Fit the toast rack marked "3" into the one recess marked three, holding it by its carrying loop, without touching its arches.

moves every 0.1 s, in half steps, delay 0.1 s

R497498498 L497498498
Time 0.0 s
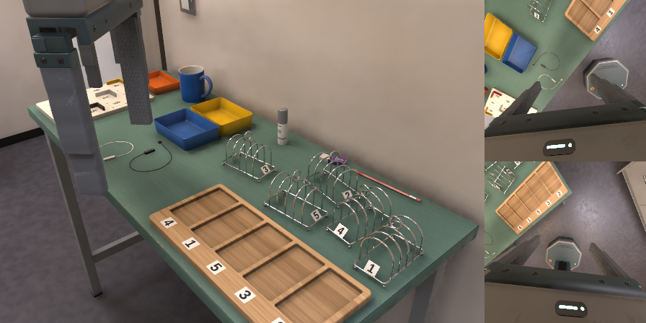C531 R472558350500600500488500401128e432503275 L435579468500600500488500401128e362508511

L498498499
L499498502500498500500
L503500507499494497500
L507504514499490497500
L513510521499486494500e495532511
L515514527496482495500e497542512
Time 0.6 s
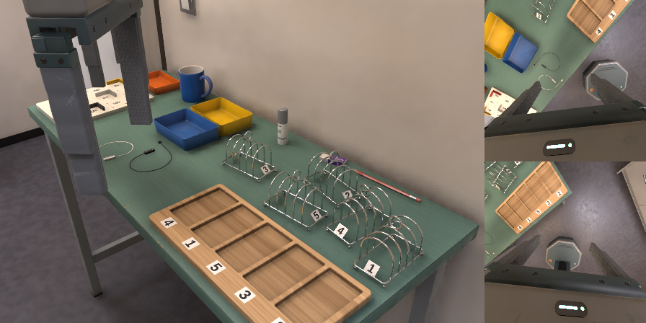C531 R472558350500600500488500401128e432503275 L437579470501600500493500400128e362509512

L519520532497478493500e498552513
L525524538496474492500e498558513
L530530542496470492500e501564513
L534534542496468492500e509574511
L540540541495466494500e515582510
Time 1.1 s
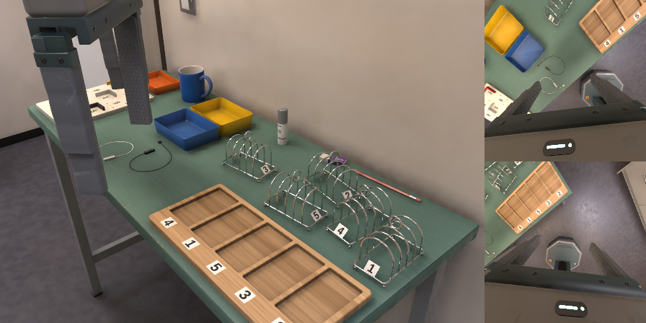C531 R472558350500600500488500401128e432503275 L443585478506600497512496401128e361520515

L543548539495464494500e520592509
L550554534496462495500e528596505
L556556528496462495500
L561558520498464496500e551600496
L568560514498466496500e561598488
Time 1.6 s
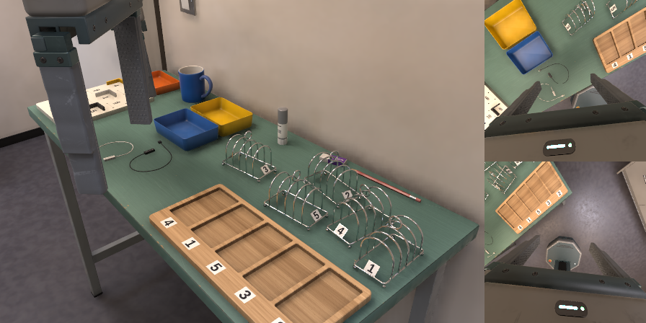C531 R472558350500600500488500401128e432503275 L452595484510599495533492406128e365536515

L573558503499466497500e567590483
L580554496501468498500e576578477
L584548487504470498500e582570471
L588540480504472498500e589558466
L589532476507474497500e592550461
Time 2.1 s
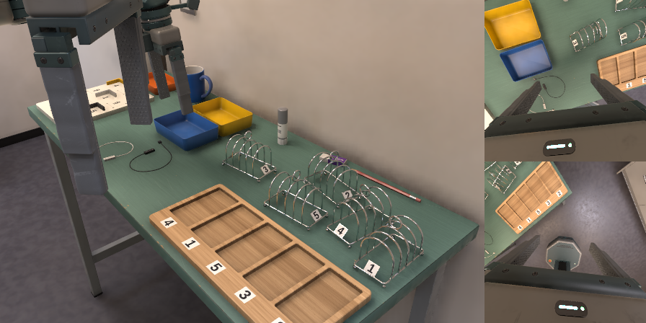C531 R472558350500600500488500401128e432503275 L467606483511599497552491415128e379551511

L590524471509476497500e595542456
L589514469511478495500e591530455
L587506467513480495500e590522453
L583496467513482495500e589510451
L577490468514484493500e583502452
